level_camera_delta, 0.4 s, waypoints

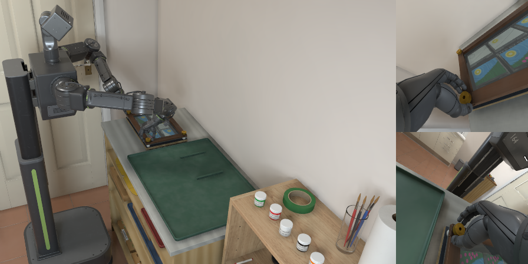R -191 1103 1712, -1 100 0, -100 -1 -9, 30, tips 13 18 105, 20 60 105, 5 61 106, -8 34 56, -18 33 50. L -326 1103 1991, 1 100 0, -74 0 -68, 30, tips 13 -18 104, 20 -61 106, 5 -60 105, -8 -34 55, -18 -32 50. Base. Camera 2000, 3 52 85, 100 -6 0

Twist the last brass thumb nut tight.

R500500500500502499494t500505500i500497500m500496500r500500500l500500500 L499500500500502500496t500497501i500505500m500502501r500500500l500500500 B500501500
